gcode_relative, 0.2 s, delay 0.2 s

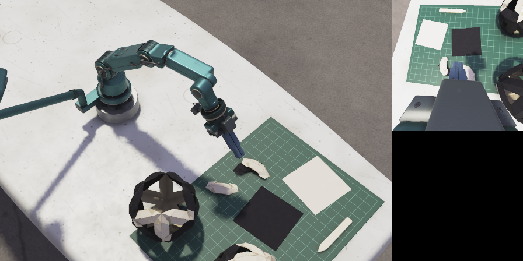R 495 41 891, 53 10 -84, -2 -99 -13, 0. Camera 917 -587 2027, -40 43 -81, 73 68 0

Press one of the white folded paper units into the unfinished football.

G91 G1 X-0.4 Y29.8 Z-35.0 A-5.9 B-0.4 C2.8 S58.1
